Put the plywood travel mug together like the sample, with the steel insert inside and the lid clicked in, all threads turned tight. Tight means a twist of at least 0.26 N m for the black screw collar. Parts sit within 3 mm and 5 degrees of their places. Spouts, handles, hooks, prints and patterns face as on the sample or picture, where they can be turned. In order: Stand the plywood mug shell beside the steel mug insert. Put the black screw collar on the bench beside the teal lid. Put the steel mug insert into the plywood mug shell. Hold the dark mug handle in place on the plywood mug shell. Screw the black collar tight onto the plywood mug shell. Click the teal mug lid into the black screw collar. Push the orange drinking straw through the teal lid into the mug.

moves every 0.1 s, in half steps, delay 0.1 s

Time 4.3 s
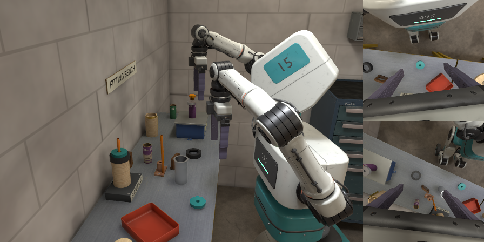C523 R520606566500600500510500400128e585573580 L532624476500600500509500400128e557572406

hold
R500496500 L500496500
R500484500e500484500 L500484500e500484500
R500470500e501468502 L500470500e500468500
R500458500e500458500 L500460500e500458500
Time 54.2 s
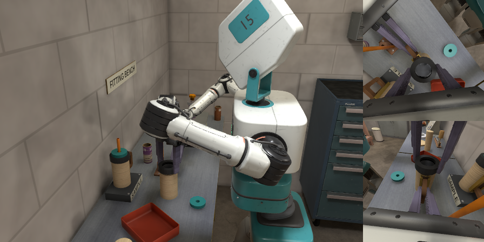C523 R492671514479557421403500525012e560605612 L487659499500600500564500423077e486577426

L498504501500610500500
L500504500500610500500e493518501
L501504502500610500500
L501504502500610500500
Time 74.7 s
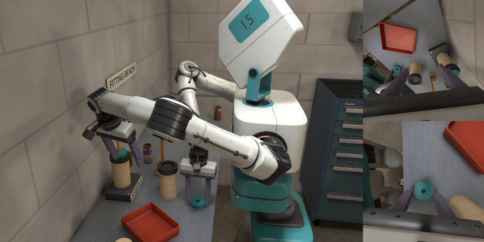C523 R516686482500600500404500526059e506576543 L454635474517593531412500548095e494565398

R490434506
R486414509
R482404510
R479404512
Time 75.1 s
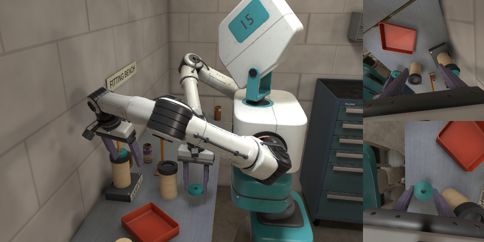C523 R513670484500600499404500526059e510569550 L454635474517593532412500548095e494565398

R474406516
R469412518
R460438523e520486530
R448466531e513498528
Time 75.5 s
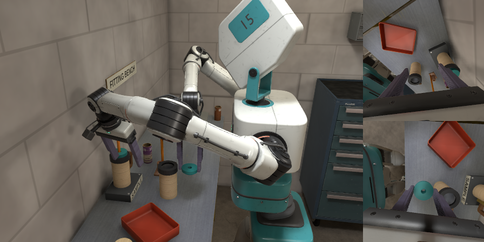C523 R507651488500600499404500526059e516563559 L454635474517593532412500548095e494565398

R431488542500500500500e504514530
R422500547e499522530
R432508541
R452512530
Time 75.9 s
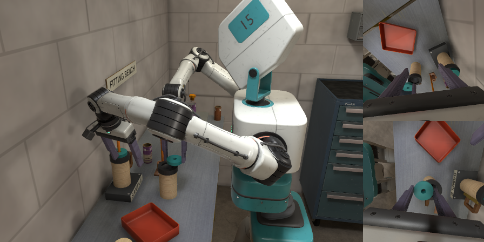C523 R492648497501600499404501526059e518565566 L454635474517593531412500548095e494565398

R474514516
R490512506
hold
hold
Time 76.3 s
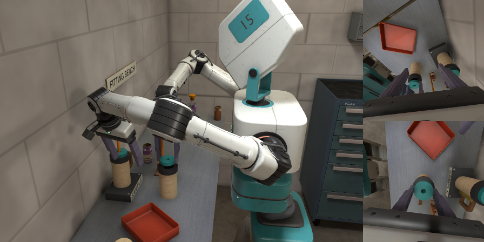C523 R487651500500600499404501526059e517569568 L454635474517593531412500548095e494565398

R502500499
hold
R500502500
R500506500
R500510500
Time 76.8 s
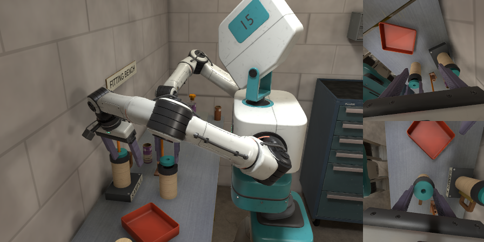C523 R487651500500600499404500526059e517569568 L454635474517593531412500548095e494565398

R500510500
R500510500
R500512500
R500512500
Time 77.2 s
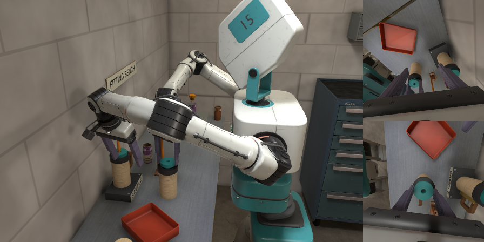C523 R487653500500600499404500526059e516569568 L454635474517593531412500548095e494565398

R500512500
R500512500
R500516500
R500520500 L497502500
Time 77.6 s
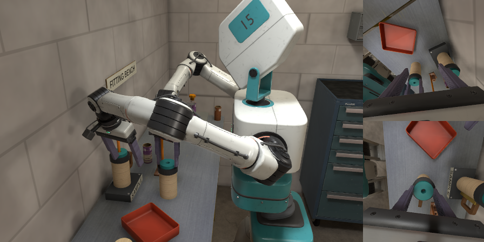C523 R487655500500600499404500526059e516570567 L454635474517593531412500548095e494565398

R501524502
R500528500
R500532500
R500538500
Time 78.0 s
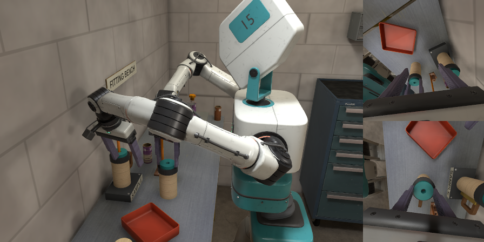C523 R487655500500600500404500526059e516570567 L454635474517593531412500548095e494566398

R500542500
R498502501
hold
hold
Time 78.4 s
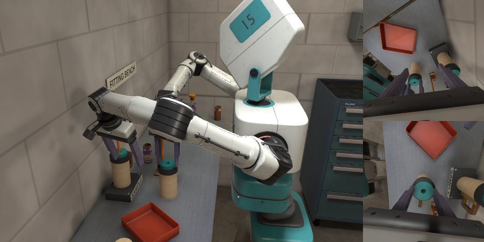C523 R487655500500600500404500526059e516571567 L454635474517593531412500548095e494566398

hold
hold
hold
R500500500500500500500
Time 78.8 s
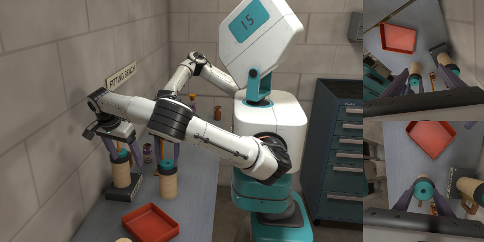C523 R487655500500600499404500526059e516571568 L454635474517593531412500548095e494566398

hold
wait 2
R500500500500500500521 L500502500500500500460
L500502500500500500460
L500500500500500500460
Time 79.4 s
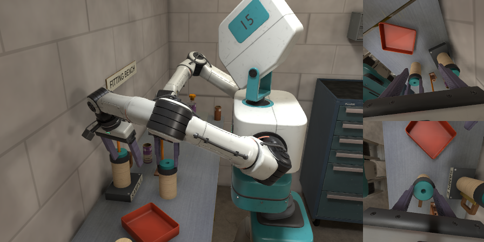C523 R487655500500600499404500526059e516571568 L454635474517593531412500548093e494566398

L500500500500500500460
L500500500500500500473
hold
hold
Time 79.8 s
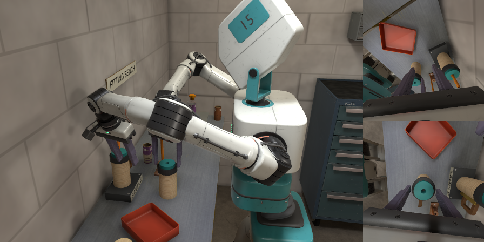C523 R487655500500600499404500526080e516571568 L454635474517593531412500548055e494566398

hold
hold
hold
R501498502 L502500506
R505488506 L509498521
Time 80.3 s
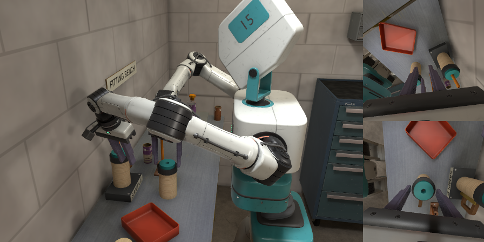C523 R487655500500600499403500526080e516571568 L454635474517593531412500548033e494566398

R513474518 L517494543
R522456542 L528490571
R530442561 L535488588
R536442571 L540490594
